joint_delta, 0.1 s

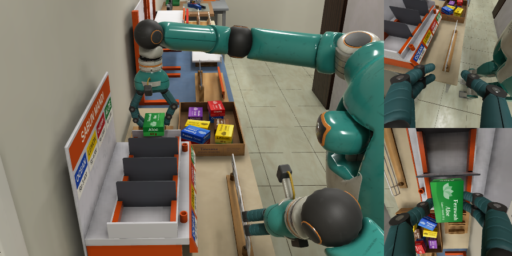R joints 87 53 -53 76 85 -103 39, 562 -232 209, 0 0 -100, 100 2 0, 51, tips 0 -34 145, 12 34 146, -12 34 146. L joints 19 63 5 137 -78 74 -117, 319 166 203, 13 -74 -66, -98 -17 1, 49, tips 0 34 146, 12 -33 147, -12 -33 147. Torso joints 470. Base. Camera 462 712 683, 0 -88 -47, -100 1 -1

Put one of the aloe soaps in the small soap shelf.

R485498496509488514511486t500509499i500493499m500493499 L500500500500500500500501t500501500i500499500m500499500 B500500500
